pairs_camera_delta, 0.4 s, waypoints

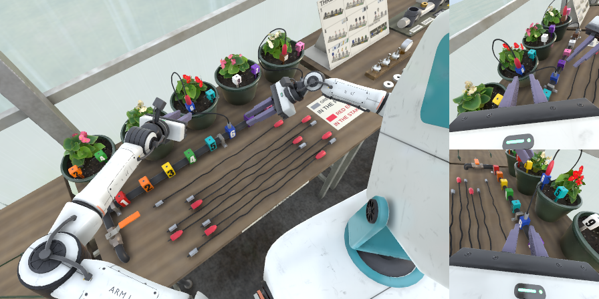R 95 -117 927, -75 39 53, -10 -86 50, 26. L -141 -116 838, 25 -36 90, 96 23 -17, 30. Base. Camera 813, -12 -55 -83

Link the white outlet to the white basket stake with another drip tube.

R: position x=+79 y=-16 z=-14 rotation rx=+6.1 ry=+14.7 rz=-19.2 | L: position x=+10 y=+85 z=-29 rotation rx=-19.4 ry=-4.1 rz=+17.3 | base forward=+0 left=+0 turn_left=+0.0
